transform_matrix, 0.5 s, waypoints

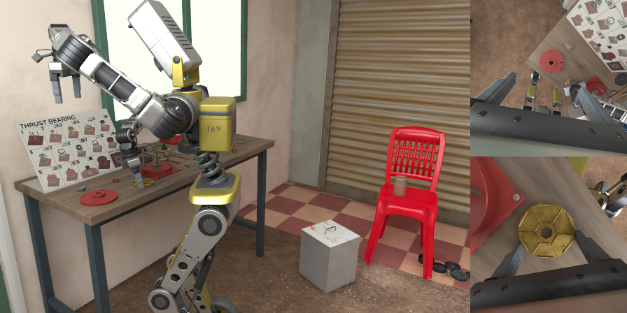R 293 -126 14, -16 -10 -98, -53 85 0, 89. L 445 58 394, 0 0 -100, 0 -100 0, 110. Base. Camera -274 1267 591, 11 -95 -31, -99 -11 0
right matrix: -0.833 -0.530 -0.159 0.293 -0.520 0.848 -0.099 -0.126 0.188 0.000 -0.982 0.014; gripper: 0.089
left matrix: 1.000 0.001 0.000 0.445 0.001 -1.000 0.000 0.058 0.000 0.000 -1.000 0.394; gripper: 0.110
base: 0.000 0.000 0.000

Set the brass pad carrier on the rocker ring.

right matrix: -0.838 -0.521 -0.163 0.294 -0.511 0.853 -0.102 -0.131 0.193 -0.002 -0.981 0.089; gripper: 0.078
